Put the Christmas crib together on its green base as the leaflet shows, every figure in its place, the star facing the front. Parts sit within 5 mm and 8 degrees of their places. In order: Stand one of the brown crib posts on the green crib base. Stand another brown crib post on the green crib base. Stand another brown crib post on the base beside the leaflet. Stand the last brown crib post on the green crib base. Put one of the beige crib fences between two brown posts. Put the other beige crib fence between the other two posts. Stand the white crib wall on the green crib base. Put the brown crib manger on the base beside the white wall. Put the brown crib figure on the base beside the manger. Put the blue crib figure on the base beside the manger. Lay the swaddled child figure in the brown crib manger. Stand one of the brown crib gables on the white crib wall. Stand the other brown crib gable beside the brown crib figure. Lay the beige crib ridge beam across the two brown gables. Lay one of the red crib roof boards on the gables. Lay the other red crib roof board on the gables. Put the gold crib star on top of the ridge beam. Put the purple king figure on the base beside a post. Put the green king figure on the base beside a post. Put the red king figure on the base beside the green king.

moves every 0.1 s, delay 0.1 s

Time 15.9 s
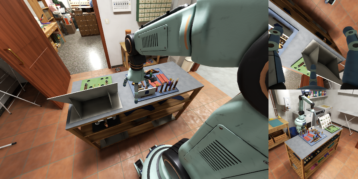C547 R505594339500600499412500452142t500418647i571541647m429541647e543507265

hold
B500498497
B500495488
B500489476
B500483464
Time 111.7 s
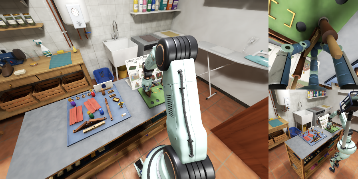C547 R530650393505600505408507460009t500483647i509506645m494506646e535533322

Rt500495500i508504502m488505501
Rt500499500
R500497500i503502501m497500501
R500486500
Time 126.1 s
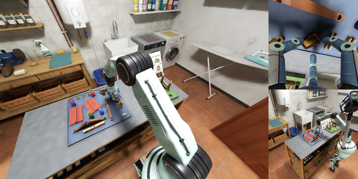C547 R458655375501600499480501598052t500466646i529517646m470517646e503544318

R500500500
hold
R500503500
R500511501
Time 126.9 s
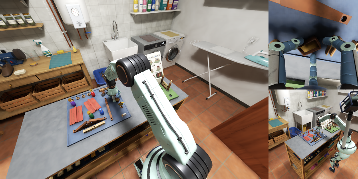C547 R458662375500600499481501598052t500466646i529517646m470517646e501548320

hold
hold
Rt500503500i498499500m502499500
Rt500512500i491494500m510494500
Rt500512500
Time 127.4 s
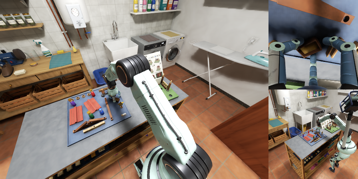C547 R458663375500600499481501598052t500466646i529517646m471517646e501548321

Rt500502500i496498500m504498500
Rt500502498i498499499m503497498
Rt500504498i496498498m506495497
R500499500t500505498m505496498
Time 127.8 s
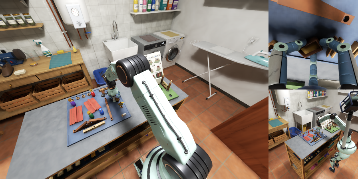C547 R458663375500600499481501598037t500473646i522512646m477514646e501548321

R500494500t500506498i495497498m506495498
R500486500t500504499i498499500m503496499
R500481500
R500480499
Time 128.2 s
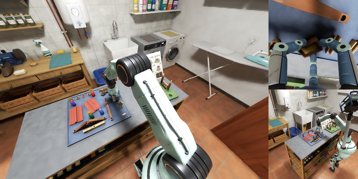C547 R458659375500600499481501598036t500474646i521512646m477514646e502547320

R500486500
hold
hold
hold
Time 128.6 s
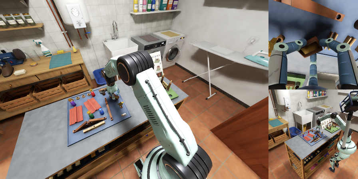C547 R458654375500600499481501598036t500474646i521512646m477514646e503544318

R500485500
R505470501500499500500
R522467505500495500500
R542471510500491500500
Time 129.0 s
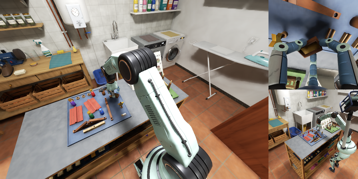C547 R460646376500600499479501598036t500474646i521512646m477514646e505541317

R554477513500489500500
R559483515499487500500t500505499i497497499m505495498
R559486515499487499500t500506498i497497498
R561486515500487499500m506494497
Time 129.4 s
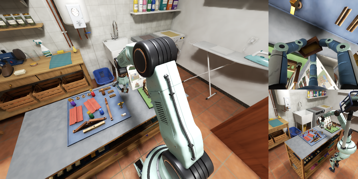C547 R483637382499600499462501593036t500474647i521512646m477514646e517532315

R560486515500487499500
R560485515500487499500
R561485515499487499500
R561486515499487499500
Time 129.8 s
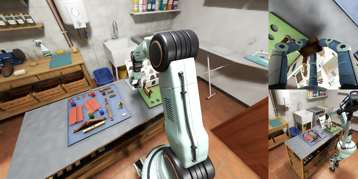C547 R510630388499600499445501583035t500474646i521512645m477514646e528528314

R560486515500487499500
R559487515500488499500
R560489515500487499500
R558497515500487499500
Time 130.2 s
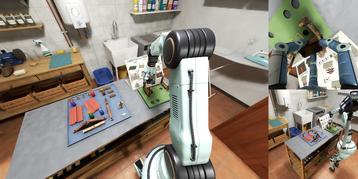C547 R536624395499600498430501571035t500474646i521512645m477514646e539527316

R546520511500491499500
R531543508500494499500
R514555504
R504557501500499500500
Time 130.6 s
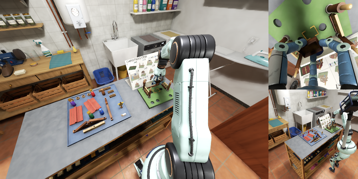C547 R554636399500600498421501561035t500474646i521512645m477514646e547532323

R499548500
R499534499i497498499m505493498
R499519499
Rt500505498i498499499m504494498
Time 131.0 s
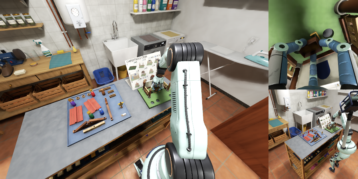C547 R554654399500600497421501561035t500474646i521512645m477513646e548541330

Rt500504499i500499500m503496498
hold
hold
R500503500501499499500t500505498
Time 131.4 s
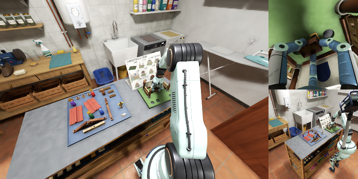C547 R554655399500600498421501561036t500474647i521512646m476513646e548541331

R499505499502499498500
R499505499502499498500
R500505500
R501506500
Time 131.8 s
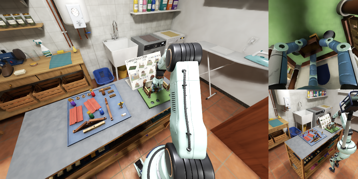C547 R554657399502600500420502560036t500474646i521512646m476513646e547541331

R501506500
R500505500
hold
hold
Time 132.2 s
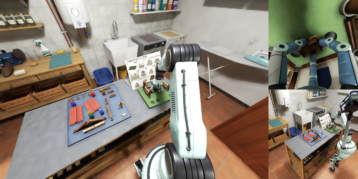C547 R554659399502600500420502560036t500474646i522512646m476513646e547542332

hold
Rt500503499i499500500m503497499
Rt500501500i499500500m501499500
Rt500498500i501501500m499501500
Rt500496500i504502500m497502500
Rm497502500
hold
Rt500498500i502502500m499500500
Ri502502501
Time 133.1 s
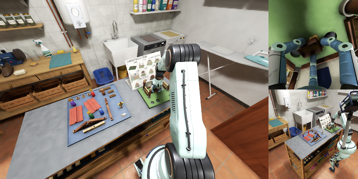C547 R554659399502600500420502560045t500470646i525514646m473516646e547542332

R500496500
R500485500t500499500
R500470500i501501500
R500455500
R500444500
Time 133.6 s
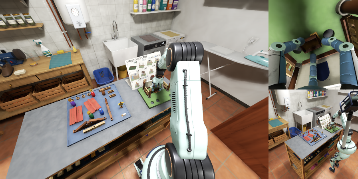C547 R554652399502600500420501560047t500468646i527516647m472515646e547539329

R498439500
R491442499499501500500
R472455499500502500500
R455472498500503501500m500501500
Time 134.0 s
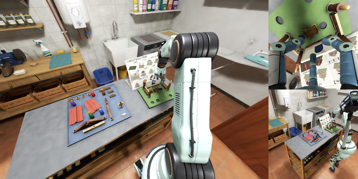C547 R552627399502600500420501560048t500468646i528516646m472515646e546529319

R444493497500503501500
R439506497500504501500
R438512497500504501500
R438512497501504502500
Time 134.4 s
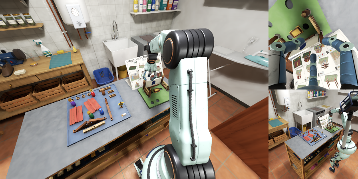C547 R530621398502600501424501564048t500468646i528516646m473516646e537528316

R438512497501504502500
R437513497500504502500
R439512497500504502500
R438512497501504502500
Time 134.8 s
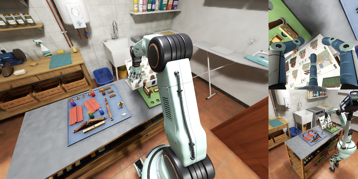C547 R506626396501600502427499569048t500468646i528516646m473516646e526532319

R439512497501504502500
R439512496501504502500
R439512497501504502500
R439512497501503502500
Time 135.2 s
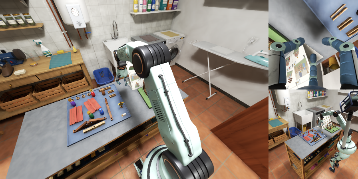C547 R475632395499600502432498574048t500468646i528516646m473516646e514539321

R438513497501503502500
R438512497501504502500
R440512497501504502500
R445511497501504502500
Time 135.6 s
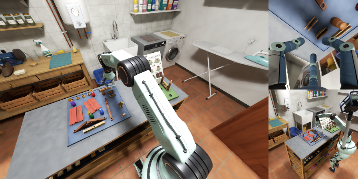C547 R448637393498600504437496577048t500468646i528516646m473516646e500553324

R457509498
R470506499500501501500
R486503500500501501500
hold
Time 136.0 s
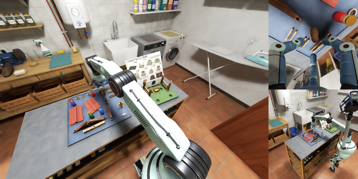C547 R429641392497600504440495580048t500468646i528516646m473516646e489571325

hold
hold
R500510500500500501500t500505500i496497500m504497500
R500518500
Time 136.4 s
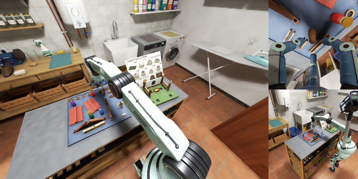C547 R428641392496600504440494580048t500468646i528516646m473516646e488572325

R501519501501500501500t500504500i496498500
R501517501i499499500
R500510500t500503499i496498499m504498499
Rt500503500i498499500m502499500
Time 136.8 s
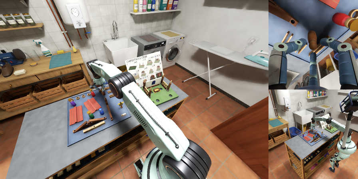C547 R428649392495600505441493580038t500473646i524514646m476514646e489572326

Rt500502499i496498499m503498499
Rt500501501i499500501m501500501
Rt500502500i497498499m503498499
Rt500509501i492496501m507496501
Rt500502499i497498499m503498499
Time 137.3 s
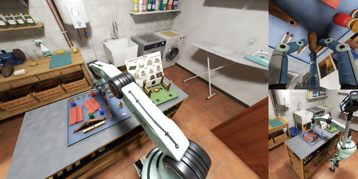C547 R428649392495600505441493580031t500476646i520512646m480512646e488572326

Rt500505498i492495497m507496497
Rt500505500i496498500m504498500
Rt500502501i498499501m501499501
Rt500499500i500499500
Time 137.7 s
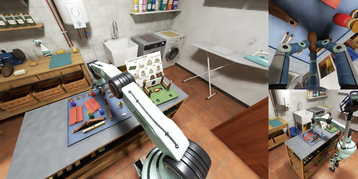C547 R428649392495600505441493580018t500482646i514508645m486508645e488572326

Rt500502498i495496496m505497497
Rt500506496i490494494m510494494
Rt500507496
R500499500
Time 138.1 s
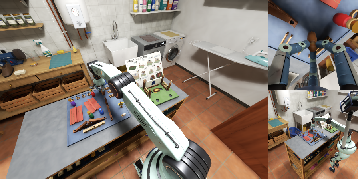C547 R428649392495600505441493580016t500482646i513507645m486508645e488572326

R500492500t500506497m508496495
R500485500i492496496
R500480500m508496496
R500480500
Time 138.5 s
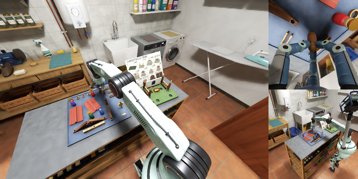C547 R428646392495600505441493580016t500483645i513507645m487508644e489571325

R500487500
hold
hold
hold
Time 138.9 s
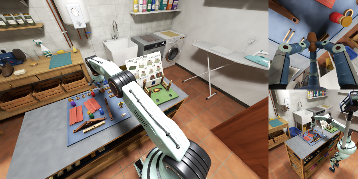C547 R428641392495600505441493580016t500483645i512507645m486508645e489569325

R506488499
R514477498
R533478494
R552489491499500500500
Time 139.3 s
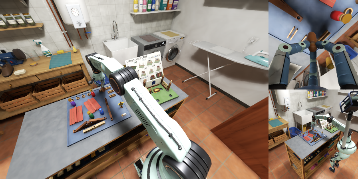C547 R432635392494600505441492580016t500483645i512507645m486508645e491564324

R562493489
R562494489499501499500
R562494489
R563494489499501499500
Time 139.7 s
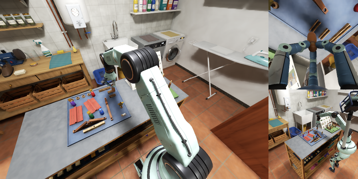C547 R459632387494600505441493581016t500483645i512507645m486508645e506541318

R563494490i492495496
R564494491
R562495495499501499500
R563494500
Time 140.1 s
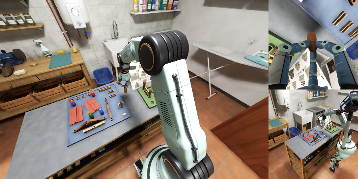C547 R487629383494600504442493581016t500483645i512507645m486508645e521528311

R562494505498501499500
R562494510
R562495515
R561494520
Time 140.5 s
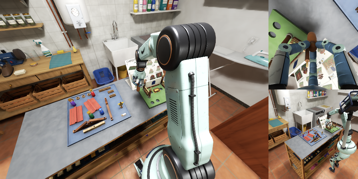C547 R514627386494600503443494582016t500483645i512507645m486508645e532523309

R560494522500501499500
R559495523
R558495524499501499500
R559496524
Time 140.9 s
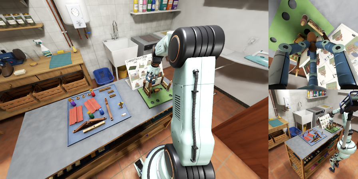C547 R537624394494600503444494582016t500483645i512507645m486508645e541525314

R559500524
R555507522500501500500
R543525517
R528542511t500505498i493494496
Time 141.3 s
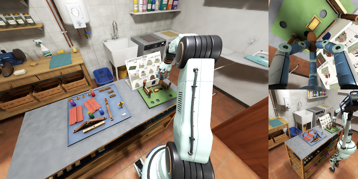C547 R564626405494600501445495583016t500483645i512507645m486508645e552533323

R513543506
R502533502
R499518500
hold
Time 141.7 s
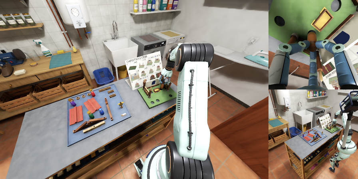C547 R569642407494600501445495583016t500482645i513507645m487507645e556541330

R499500499
hold
hold
R499502501500500499500
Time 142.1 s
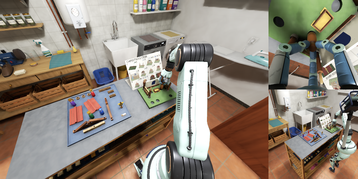C547 R569642407494600502445495583016t500482645i513507645m487507645e556541330

R499504501499500499500
R499505501
R500506500
R500506500
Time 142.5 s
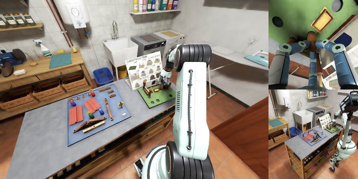C547 R569644408495600501445496583016t500482645i513507645m487507645e556542331

R500506500i492496495
R500506500
R500506500
R500505500
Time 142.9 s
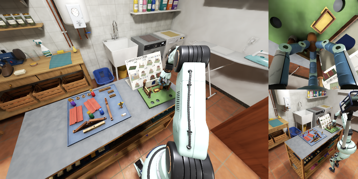C547 R569647408495600501445496583016t500482645i513507644m487507645e556543332

R500505500
R500504500
hold
hold
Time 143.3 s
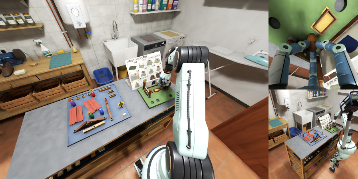C547 R569649408495600501445496583016t500482645i513507644m487507645e556544333

Rt500505498i494497497m506497497
Rt500502499i498499499m502499499
Rt500499500i501500500m499501500
Rt500497500i503501500m497501500
Rt500496500i503502500m497502500
Rm498501500
Ri503502501m497502501
Rt500498501i504502501m497502501
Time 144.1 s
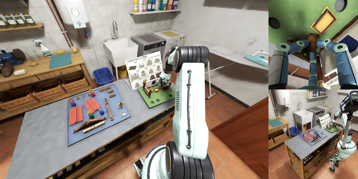C547 R569649408495600501445496583023t500479645i516509645m484509645e556544333

R500498500i504502501m497502501
R500488500i503502501m497502501
R500475500
R499459499
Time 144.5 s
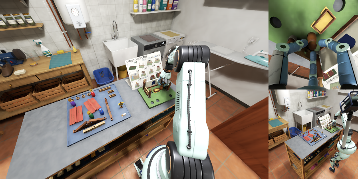C547 R569647408495600501445496583030t500477646i520511646m480511646e556543332

R494452497t500499500
R475463491
R455481485499501500500
R445495482499502499500
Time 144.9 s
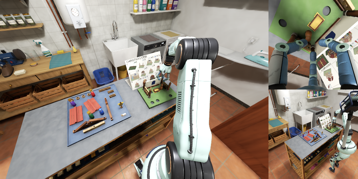C547 R561629405495600501445496583032t500476646i521512646m479512646e553535326

R442502481
R441505480499501500500
R443505480499501500500
R443505480500502500500
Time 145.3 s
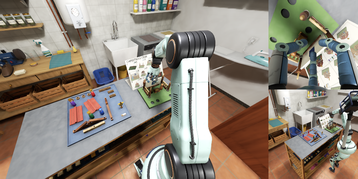C547 R536629396497600500447498585032t500476646i521512646m479512646e542529319

R443506480
R442505479499501500500
R441505479499501500500
R443505477499502500500
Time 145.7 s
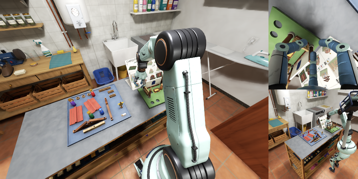C547 R511632387498600500449499586032t500476646i521512646m479512646e532527314

R446505474
R446505470500501501500
R448505468500501501500
R450505466499502500500
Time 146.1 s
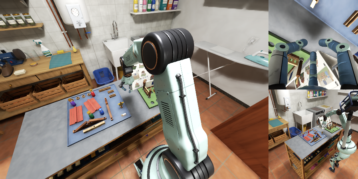C547 R487634375498600500451499587032t500476646i521512646m479512646e522526310

R450505467
R450506466500501500500
R449506465500501500500
R449505465499501500500
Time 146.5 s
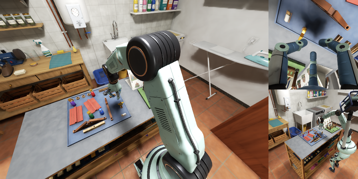C547 R465636360500600500453500588032t500476646i521512646m479512646e513526304

R449505466499502500500
R451505467
R456506470
R469513478499501501500
